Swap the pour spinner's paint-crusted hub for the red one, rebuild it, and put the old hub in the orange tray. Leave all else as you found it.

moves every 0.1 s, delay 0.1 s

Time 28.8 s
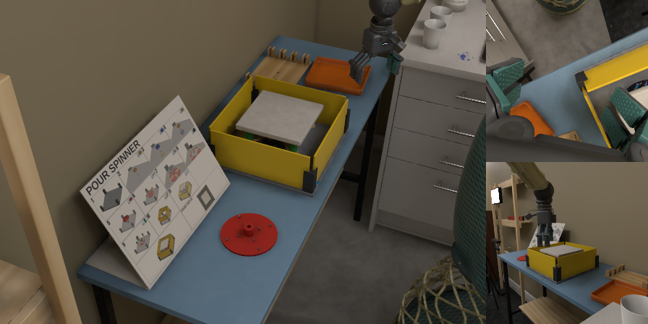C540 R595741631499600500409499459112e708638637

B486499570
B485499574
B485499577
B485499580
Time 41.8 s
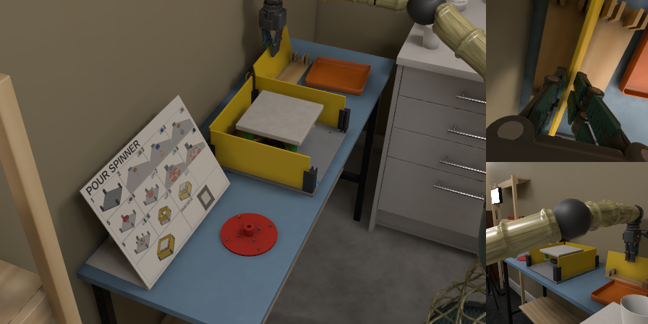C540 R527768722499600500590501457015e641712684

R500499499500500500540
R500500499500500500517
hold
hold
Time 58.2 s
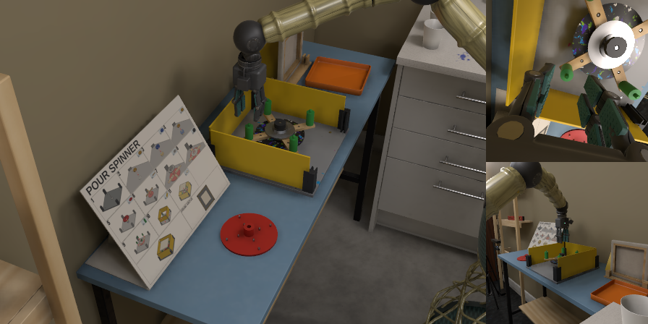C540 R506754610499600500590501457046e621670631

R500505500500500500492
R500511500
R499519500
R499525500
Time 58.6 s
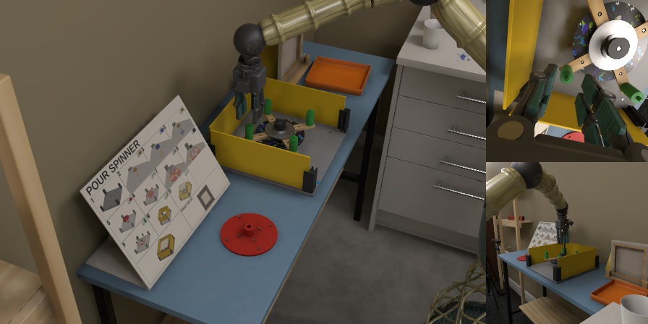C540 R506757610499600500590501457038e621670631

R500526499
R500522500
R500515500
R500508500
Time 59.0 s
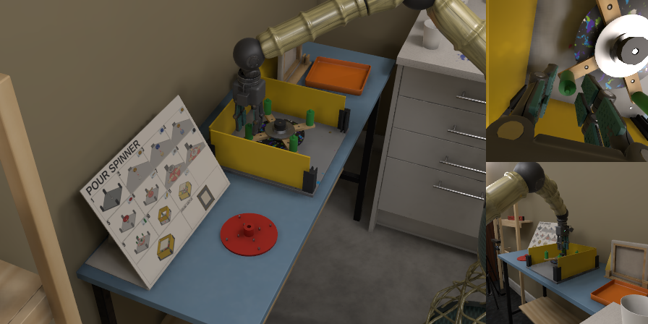C540 R505767610499600500590501457038e618674632

R500503500
hold
R500500499500500500462
hold
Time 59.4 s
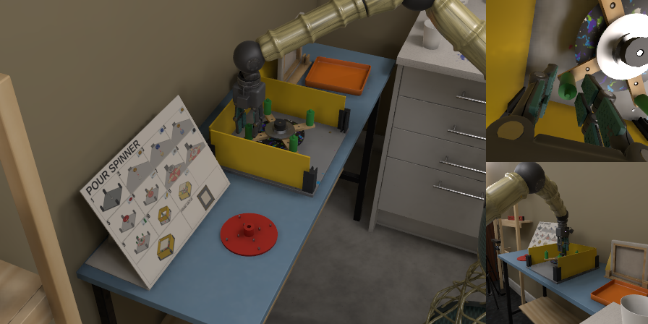C540 R505769611499600500590501457038e618674632

hold
hold
hold
hold
R501495500
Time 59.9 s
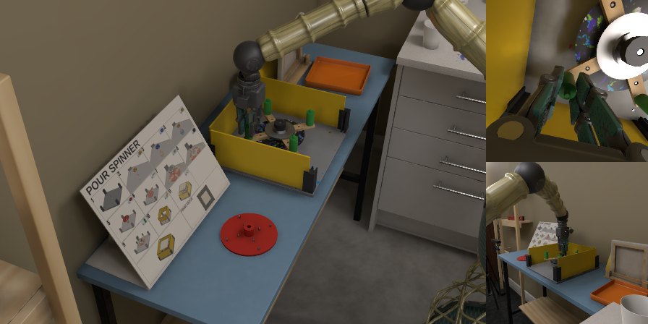C540 R505769610499600500590501457021e618674632

R501490500
R500486500
R500487498e502498501
R501492492
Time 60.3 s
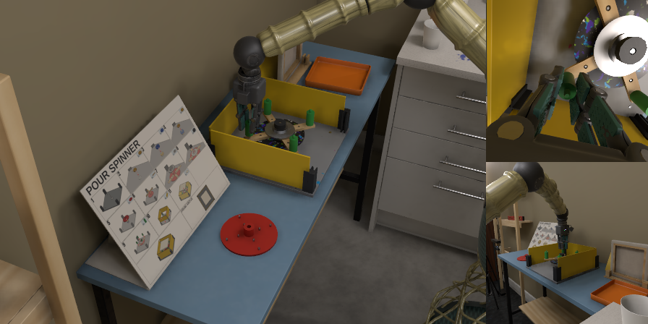C540 R505765610499600500590501457021e619673632

R503498484
R504503471
R505509464
R504521471
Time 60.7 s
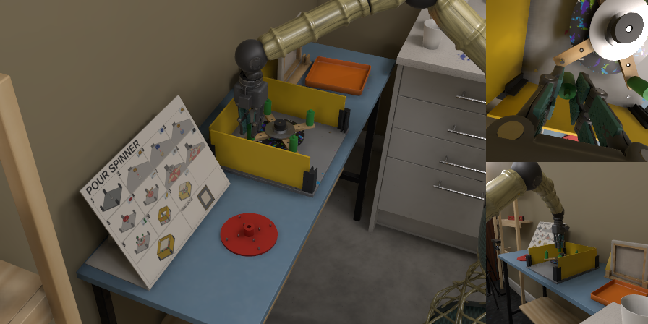C540 R507765601499600500590501457021e619671629

R502532484
R501536494
R500532498
R500521499e494510503
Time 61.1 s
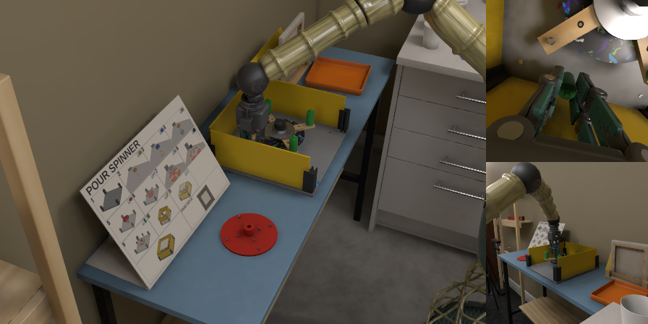C540 R507779595499600500590501457021e614675626

R500512500
R500504501
hold
hold
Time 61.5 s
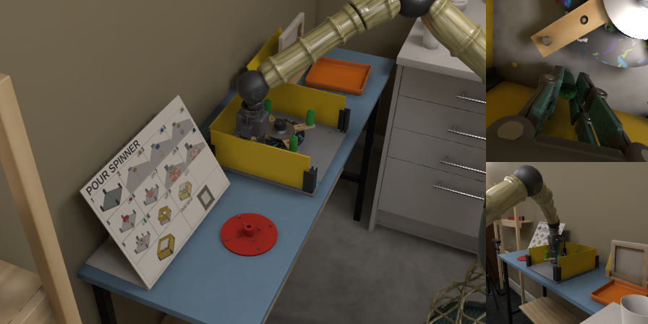C540 R507782595499600500590501457021e613677626

R500501500500500500519
hold
hold
hold
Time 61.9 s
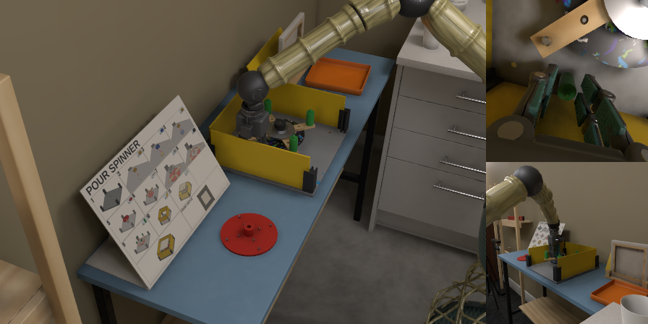C540 R507783595499600500590501457040e613677626

hold
hold
hold
R500493499
R501485499
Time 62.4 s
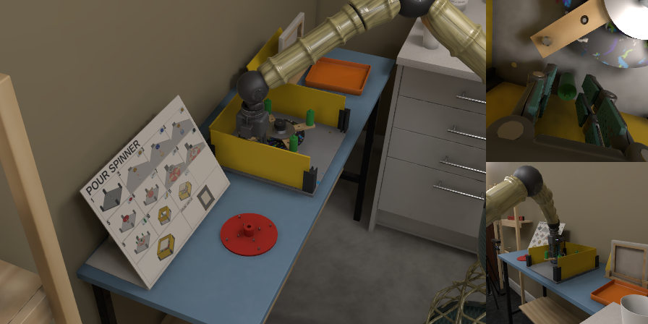C540 R507782595499600500590501457040e613677626

R501475500
R502468500
R508463500
R518461500500500499506
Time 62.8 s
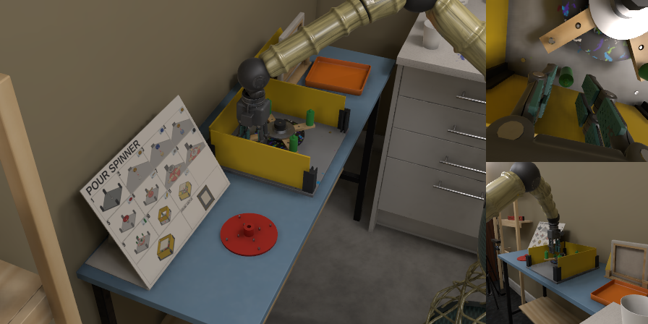C540 R508771595499600500590501457040e616672626

R532464500e530474510
R542469501e537471515
R547479502500500500500e539472515
R546488502e536476514
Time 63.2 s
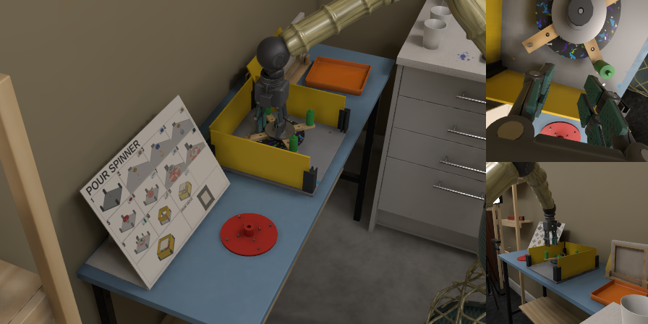C540 R523756595499600500590501457046e629661629

R536496501e527485510
R524500501e517491507
R512502501
hold
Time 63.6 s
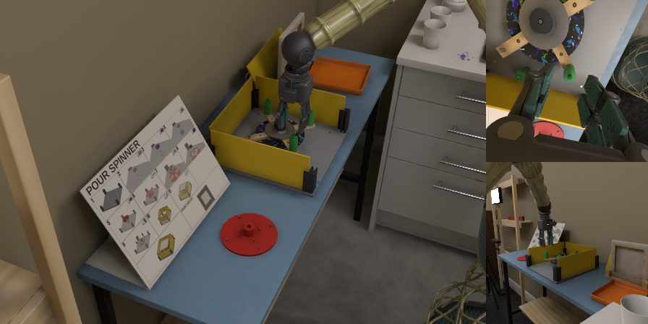C540 R536754596499600500590501457046e641653634

hold
R500500499
hold
hold
R500505499500500500492
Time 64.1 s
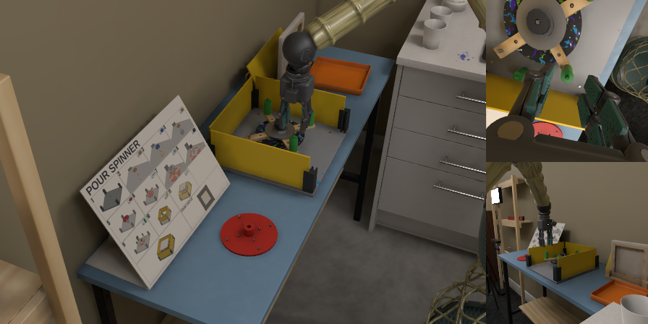C540 R537755596499600500590501457046e642653634

R500511499
R500519499
R500523499
R500524499
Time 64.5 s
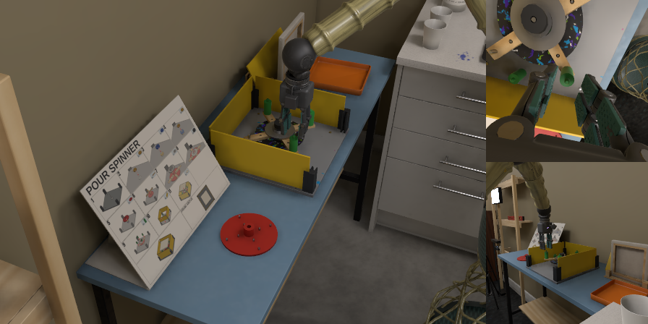C540 R537761595499600500590501457038e640654634

R500521500
R500515500
R500508500
hold
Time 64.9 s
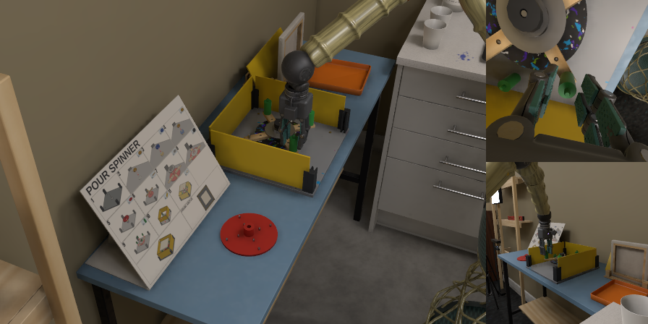C540 R537769595499600500590501457038e637657634

hold
R501500500500500500462
hold
R500500499
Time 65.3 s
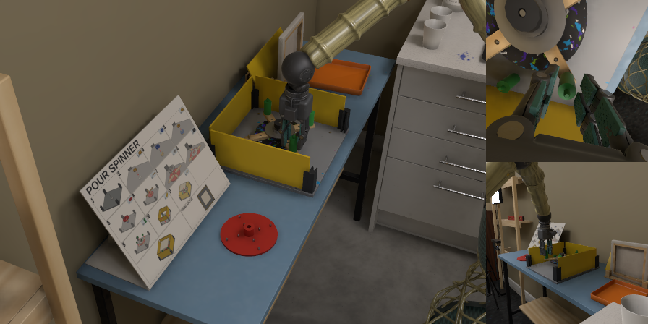C540 R537769595499600500590501457026e637657634

hold
hold
hold
R500494500
R500489500
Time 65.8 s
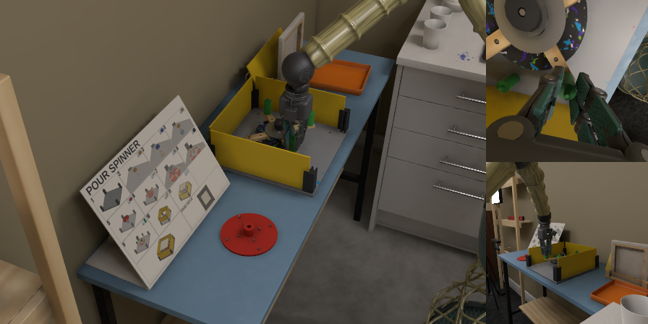C540 R537769595499600500590501457020e637657634

R500487500
R499488499
R493492495e497502498
R486498491
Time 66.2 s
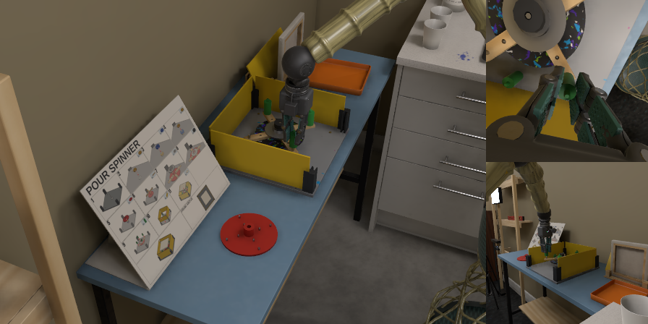C540 R537764595499600500590501457020e638655634

R476505485
R470510481
R476521484
R485531490
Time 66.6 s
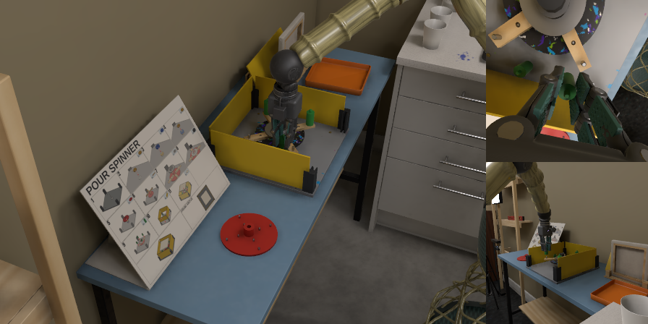C540 R527765590500600500590500457020e630659629

R494535497
R498532499e488513502
R500522500
R501512500
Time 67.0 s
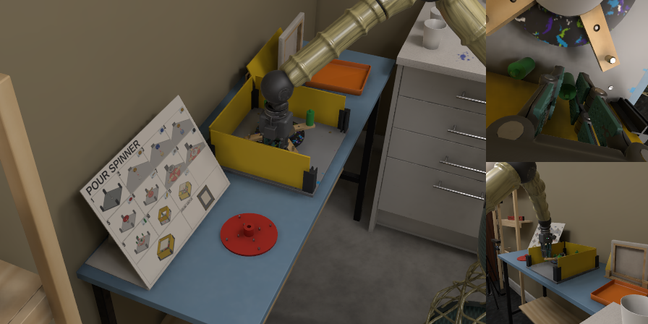C540 R523779587499600500590501457020e622666626

R501504500
hold
hold
R500500500500500500520
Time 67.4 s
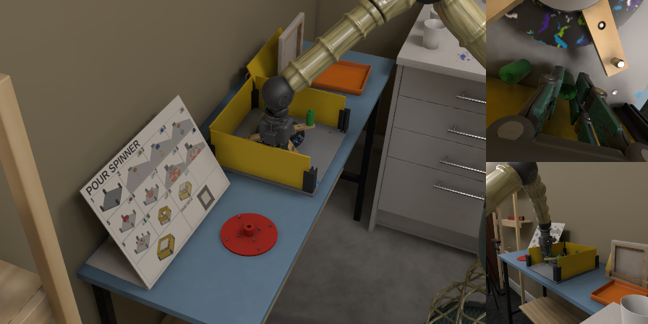C540 R523782587499600500590501457020e621667627

hold
hold
R500500500
hold
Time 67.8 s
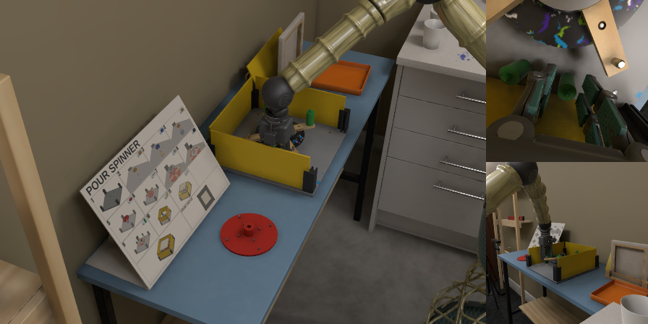C540 R523782587499600500590501457040e621667627

hold
R500493500
R500484500
R500473499
R501466500500502500500
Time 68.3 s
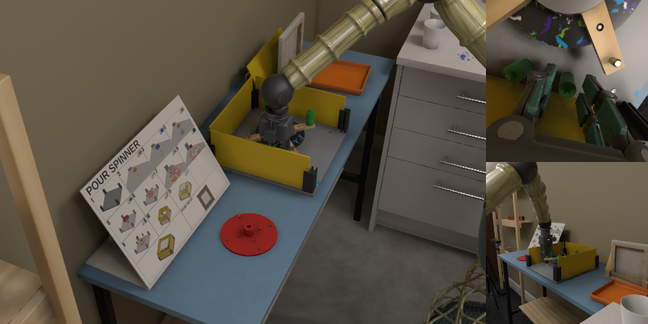C540 R523778587499600500590501457040e624664626

R504462504500510500500
R507462509500521500500e520479495
R511464515500536500500e523475490
R515470520500547500500
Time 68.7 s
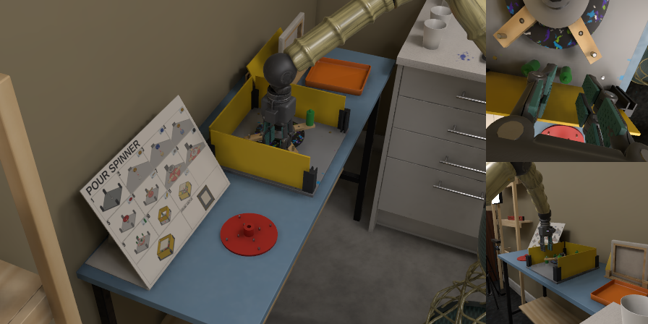C540 R525764589499600500583501444040e629658625

R516480522500551500500
R516490522500552499506
R515496523500553499500
R516499523500553500500e514483475
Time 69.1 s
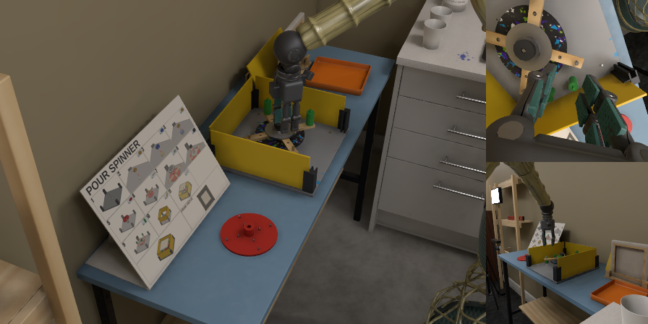C540 R532754600499600500513500401045e641645613

R517499523500553500500
R517500524500552500500
R516500523500553500500
R516499522500553500500
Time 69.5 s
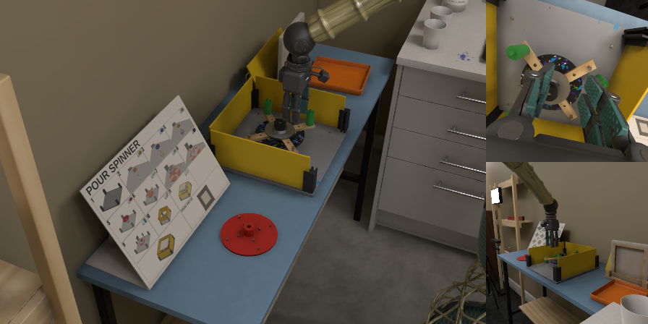C540 R539755609499600500446499416046e645640605

R516499523500553499500
R516500523500552499500e500496467
R516501523501552500500e499498467
R516500521501550500500
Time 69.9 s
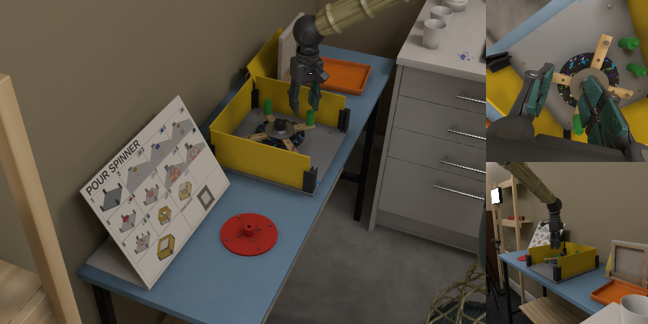C540 R546755619499600499402499480046e646637591

R513499517500540500500
R507499511500527500500
R504500506500514499500
hold
